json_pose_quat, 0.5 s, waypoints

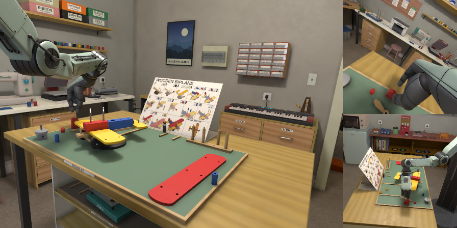R 692 -256 107, -6 9 -99, 88 48 -1, 13, tips 20 33 148, 21 79 150, 8 52 90, -13 48 80. Base. Camera -401 -254 332, 89 -41 -22, -41 -91 5
{"arm": {"position": [0.692, -0.256, 0.107], "rotation": [0.049, -0.511, -0.858, -0.021], "gripper": 0.013, "thumb": [0.020, 0.033, 0.148], "index": [0.021, 0.079, 0.150], "middle": [0.008, 0.052, 0.090], "ring": [-0.013, 0.048, 0.080]}, "base": [0.000, 0.000, 0.000]}

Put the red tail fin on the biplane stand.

{"arm": {"position": [0.696, -0.253, 0.052], "rotation": [0.046, -0.510, -0.858, -0.026], "gripper": 0.012, "thumb": [0.019, 0.034, 0.148], "middle": [0.007, 0.052, 0.089], "ring": [-0.013, 0.048, 0.081]}}
